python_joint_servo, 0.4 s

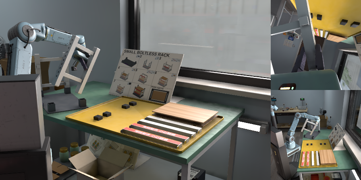R joints -6 28 -53 91 -61 112 43, 352 -301 204, -71 -30 -64, 65 -62 -44, 24. Torso joints 414. Base. Camera -1157 -288 492, 95 -16 -26, -17 -99 0
arm.servo_j([-0.113, 0.488, -0.926, 1.583, -1.062, 1.951, 0.744])
arm.gripper.move(0.024)
torso.move(0.414)
base.move(0.000, 0.000, 0.000)

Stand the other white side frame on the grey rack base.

arm.servo_j([-0.175, 0.527, -1.005, 1.553, -1.097, 2.050, 0.954])
arm.gripper.move(0.015)
